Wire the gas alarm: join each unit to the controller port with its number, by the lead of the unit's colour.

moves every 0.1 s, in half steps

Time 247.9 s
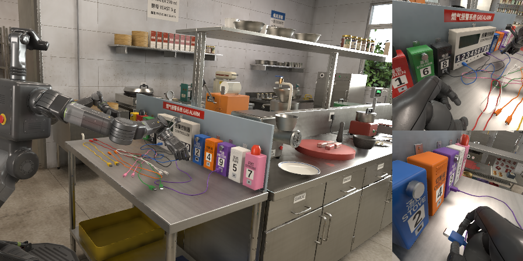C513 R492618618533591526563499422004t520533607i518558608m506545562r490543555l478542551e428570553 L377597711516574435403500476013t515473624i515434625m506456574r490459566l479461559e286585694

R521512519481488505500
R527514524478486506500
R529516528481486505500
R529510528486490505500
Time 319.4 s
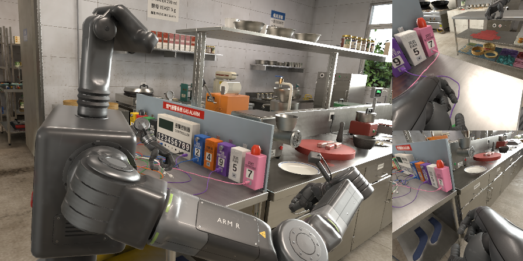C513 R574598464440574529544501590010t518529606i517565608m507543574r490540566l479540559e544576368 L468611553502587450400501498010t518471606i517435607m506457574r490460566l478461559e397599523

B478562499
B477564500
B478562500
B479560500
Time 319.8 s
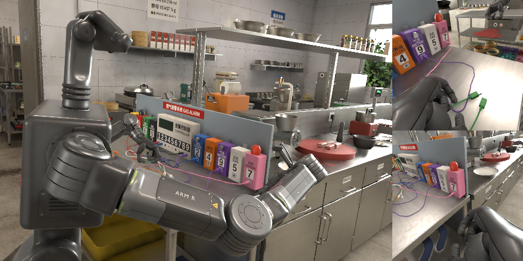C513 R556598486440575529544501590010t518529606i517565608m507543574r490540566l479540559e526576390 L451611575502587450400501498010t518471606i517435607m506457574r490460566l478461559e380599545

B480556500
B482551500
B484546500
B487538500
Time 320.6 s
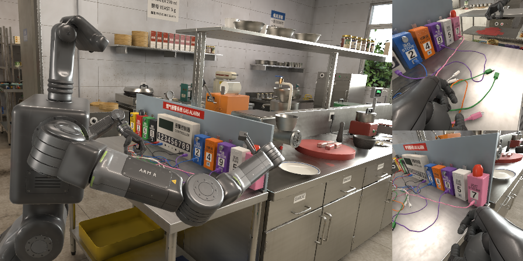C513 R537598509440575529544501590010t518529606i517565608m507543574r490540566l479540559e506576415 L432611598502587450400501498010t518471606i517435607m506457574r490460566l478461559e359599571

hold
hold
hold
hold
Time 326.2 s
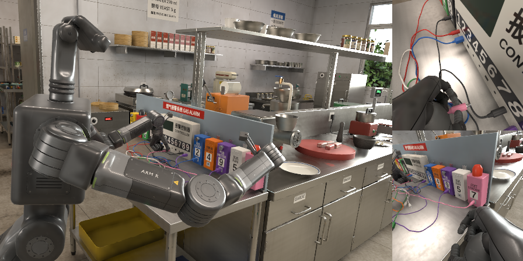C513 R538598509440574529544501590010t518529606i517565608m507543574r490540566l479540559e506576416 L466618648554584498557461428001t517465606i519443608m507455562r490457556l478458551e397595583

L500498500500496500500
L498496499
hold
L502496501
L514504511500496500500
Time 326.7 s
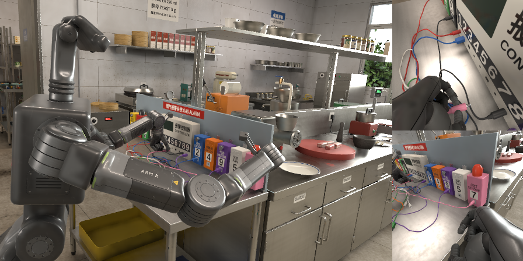C513 R538598509440574529544501590010t518529606i517565608m507543574r490540566l479540559e506576416 L467618649555584498558461428001t517465606i519443608m507455562r490457556l478458551e397595583

L532512524499490502500
L544516531499488502500
L546512533500490500500
L538506526t502489494i501510494
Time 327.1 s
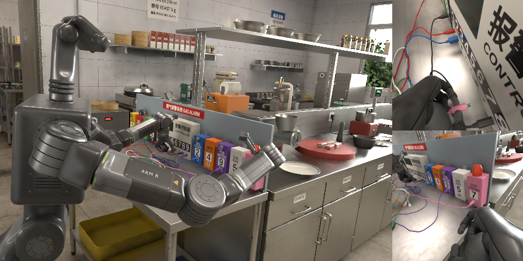C513 R538598509440574529544501590010t518529606i517565608m507543574r490540566l479540559e506576416 L474621654554584501562461433001t517465606i519443608m507455562r490457556l478458551e408592583

L527500521502498501500t502486493i502513493
L514498511t501487493i502512493
Lt501491496i502509496
Li501509495
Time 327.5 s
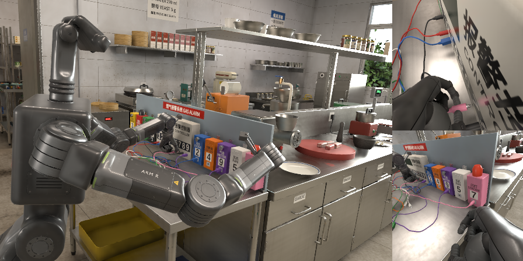C513 R538598509440574529544501590010t518529606i517565608m507543574r490540566l479540559e506576416 L477622657553585502563461433001t517465606i521444608m507455562r490457556l478458551e413589583

hold
Lt502490495
hold
hold
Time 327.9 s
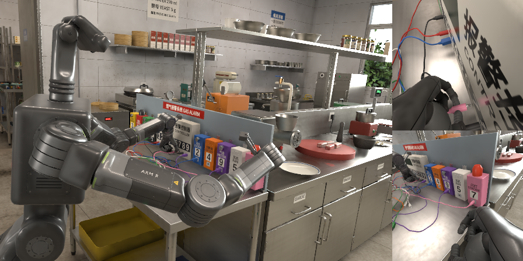C513 R538598509440574529544501590010t518529606i517565608m507543574r490540566l479540559e506576416 L477622657553585502563461433001t517465606i520444608m507455562r490457556l478458551e413589583

hold
L498496496
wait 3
L502496501498496503500
L503496502494494508500
L506496502
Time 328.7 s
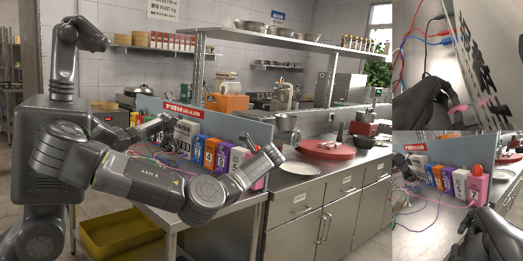C513 R538598509440574529544501590010t518529606i517565608m507543574r490540566l479540559e506576416 L478622658551586501566462435001t517465606i520444608m507455562r490457556l478458551e416587584

L506496502
L506496502499498502500
L505496504
L504496501
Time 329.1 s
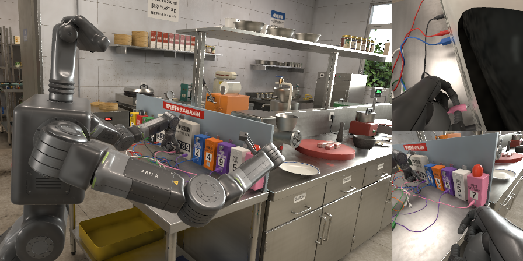C513 R538598509440574529544501590010t518529606i517565608m507543574r490540566l479540559e506576416 L479622659550587500567462437001t516465606i520444608m507455562r490457556l478458551e419585584

Lt504488494i501511494
Lt504486493i501512493
Lt504484491i501514491
Lt504482490i501516490
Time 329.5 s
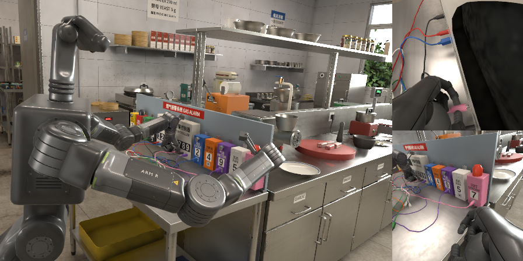C513 R538598509440574529544501590010t518529606i517565608m507543574r490540566l479540559e506576416 L479622659550587501567462437001t516465606i521444608m507455562r490457556l478458551e419585584

Lt505481488i502518488
Lt506476483i504522484
L501496498500498500500t506474482i505522483
L502496501500496500500i506523483
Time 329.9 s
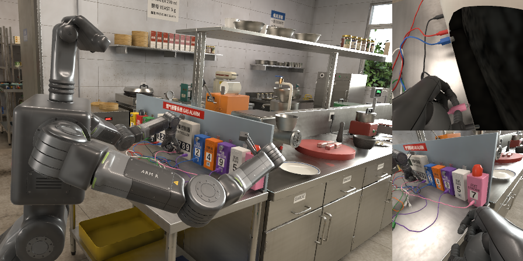C513 R538598509440574529544501590010t518529606i517565608m507543574r490540566l479540559e506576416 L479622658550587501568462437000t517465606i519444608m507455562r490457556l478458551e420585584

L502496501499496502500
L503496502499496502500
L506496505499494502500
L510496507499492502500
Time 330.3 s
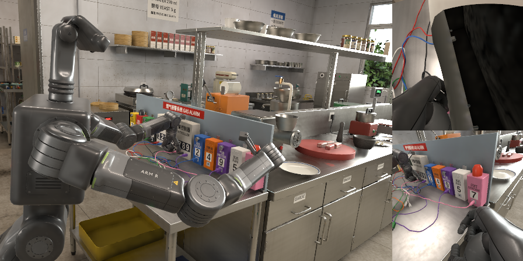C513 R538598509440574529544501590010t518529606i517565608m507543574r490540566l479540559e506576416 L480622659549587501570462440000t516465606i519444608m507455562r490457556l478458551e422583584

L511496509499492502500
L512496507499492502500
L512496507499492502500
L514496508499492502500
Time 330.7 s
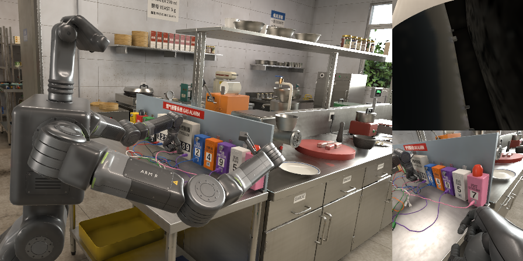C513 R537598509440574529544501590010t518529606i517565608m507543574r490540566l479540559e506576416 L481622660547588503574462444000t514464606i519444608m507455562r490457556l478458551e426579583

L515496509499492502500
L515494509499494502500
L514494508500496500500t509475483i506523481
L509496505502504497500
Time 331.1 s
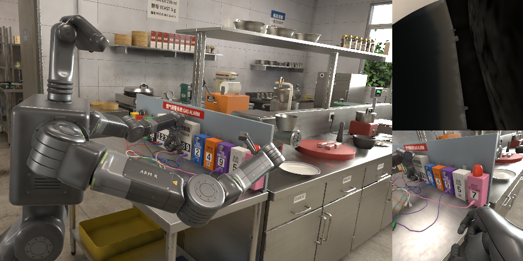C513 R537598509440574529544500590010t518529606i517565608m507543574r490540566l479540559e506576416 L481622660546589503576463447000t511463605i518444608m507455562r490457556l478458551e430574583

L500496500506516492500
L495496496506520492500
hold
L500494497501506498500
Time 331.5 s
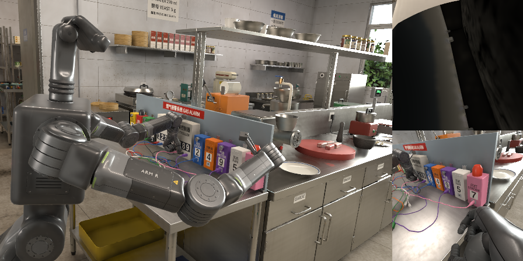C513 R538598509440574529544501590010t518529606i517565608m507543574r490540566l479540559e506576416 L481622660549587502570462440000t512463605i519444608m507455562r490457556l478458551e424581584

hold
hold
Lt506481488i504519487
Lt502493497i501507497
Lt500501500i499500500
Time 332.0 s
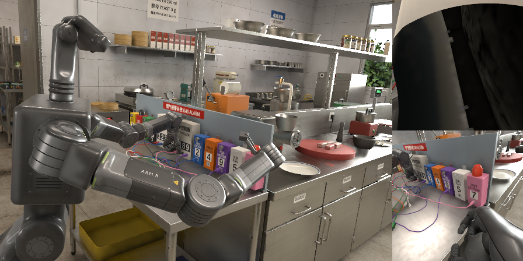C513 R538598509440574529544501590010t518529606i517565608m507543574r490540566l479540559e506576416 L481622660549587501570462439000t512464606i519444608m507455562r490457556l478458551e424581584

Lt500501500i500499500
L500498497t500502499i500499499
L500498497t500502499i500499499
Lt501506500i499494499m500500502r500501501l500501501
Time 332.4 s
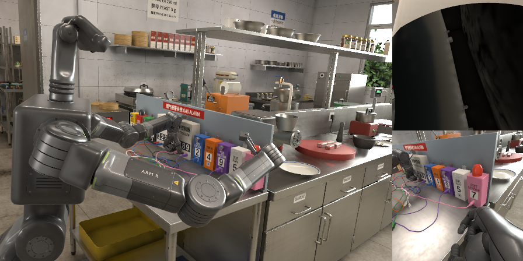C513 R538598509440574529544501590010t518529606i517565608m507543574r490540566l479540559e506576416 L481622660549587501569462439004t512467605i518441608m507455563r490457556l478458551e424581584

Lt504507501i499493499m500501506r500501502
Lt504503501i499495500m500502507r500502506l501502505
Lt504500501i500499500m500501507r500501504l501501504
Lm500500505l501501506
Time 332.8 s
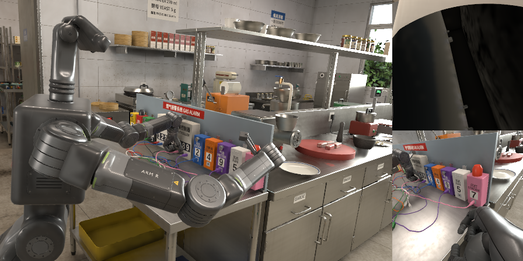C513 R538598509440574529544501590010t518529606i517565608m507543574r490540566l479540559e506576415 L481622660549587501569462439010t516471606i518435608m507457571r490459561l478460555e424581584

Lm500499504r501502503
Lr501502503l501501503
Lr500501503
L497494498l500500501
L488478499m499500501
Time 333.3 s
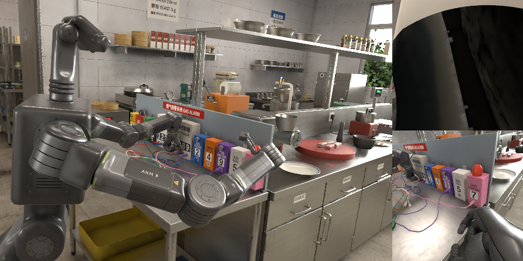C513 R538598509440574529544501590010t518529606i517565608m507543574r490540566l479540559e506576416 L481622660549587501569462439010t517471606i518435608m507456574r490461564l479461559e424581584

L477460497r500499501
L459438481501502498500r500499501
L445432460501508498500r500499501
L448440443505528496500e404538510
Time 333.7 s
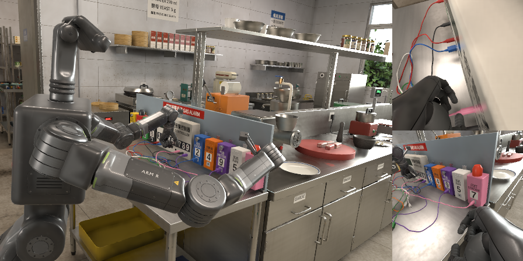C513 R538598509440574529544501590010t518529606i517565608m507543574r490540566l479540559e506576416 L476614659550587502569462438010t517471606i518435608m506456574r490460565l478461560e416584585

L460458437508550493500
L479480439510564490500
L490492444511568489500
L496498449511568489500
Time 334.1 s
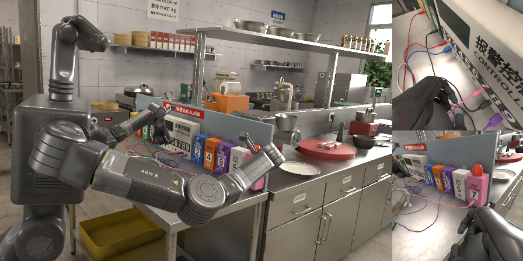C513 R538598509440574529544501590010t518529606i517565608m507543574r490540566l479540559e506576416 L470608646552584488540464416010t517471606i518435608m506456574r490460566l478461560e398591585

L498500450511568489500
L499500452510568490500
L499500452511568489500
L499500452511568489500
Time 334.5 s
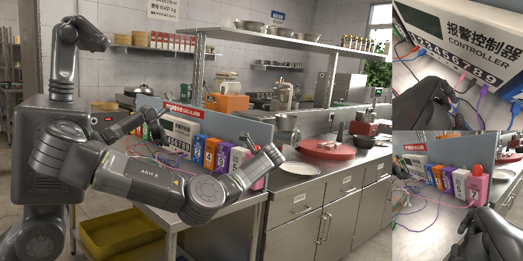C513 R538598509440574529544501590010t518529606i517565608m507543574r490540566l479540559e506576416 L470608637549582471496469405010t517471606i518435608m506456574r490460566l478461560e388594583

L499500452510568487500
L499502452511568489500
L499500452511566489500
L501502450511566489500
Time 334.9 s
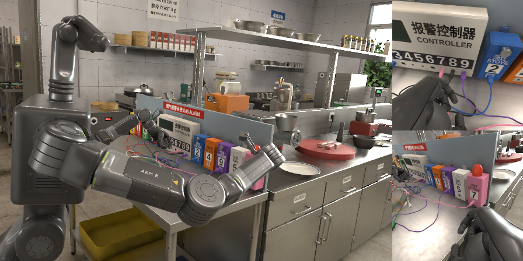C513 R538598509440574529544501590010t518529606i517565608m507543574r490540566l479540559e506576416 L469609628541582459459477412010t517471606i518435608m506456574r490460566l478461560e383597581

L501500450511568489500
L502500448511568489500
L501500450511568489500
L502500448511566489500
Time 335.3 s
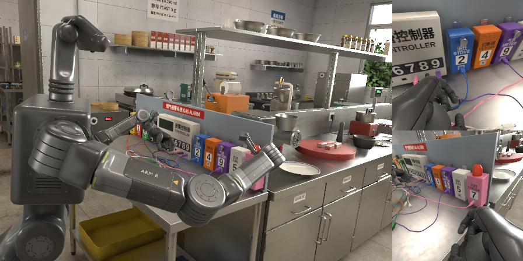C513 R538598509440574529544501590010t518529606i517565608m507543574r490540566l479540559e506576416 L469609619527582450424487437010t517471606i518435608m506456574r490460566l478461560e383597581

L502500448511568489500
L502500448511566489500
L502498451511564489500
L502498458509554492500
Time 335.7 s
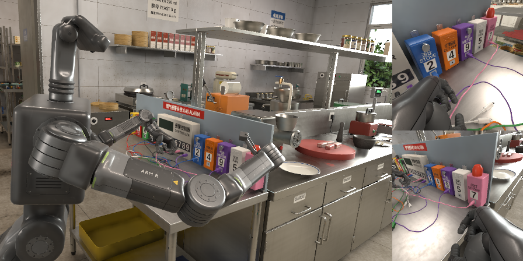C513 R538598509440574529544501590010t518529606i517565608m507543574r490540566l479540559e506576416 L469610608509585448402497479010t517471606i518435608m506456574r490460566l478461560e387596582

L500498467508540493500
L499498482505522496500
hold
hold
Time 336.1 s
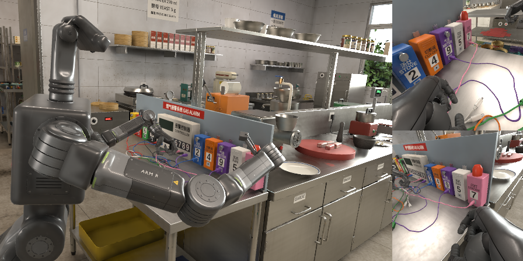C513 R538598509440574529544501590010t518529606i517565608m507543574r490540566l479540559e506576416 L469610605502587451400501498010t517471606i518435608m506456574r490460566l478461560e389595583

hold
L499518489499498502500t501498499i500502499
L500544480t501493497i501506497m501500498r500500498l500500498
L502570468499498502500t500497499i500502499m501500500r499500500l501500500
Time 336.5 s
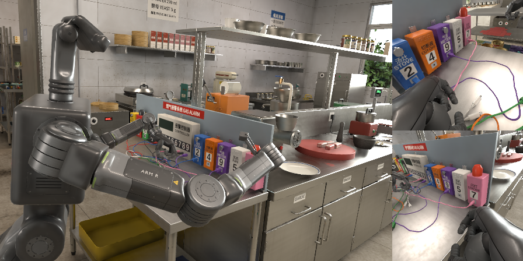C513 R538598509440574529544501590010t518529606i517565608m507543574r490540566l479540559e506576416 L469614603501587450400500498007t518468605i518437606m506456574r490460565l478461559e389597581

L503578467t501493498i501506498m500500498r500500498l501499498
L502574468500498500500t500503502i499498502m500500501r500500501l500500501
L501560478i499497502l500500501
L500542487
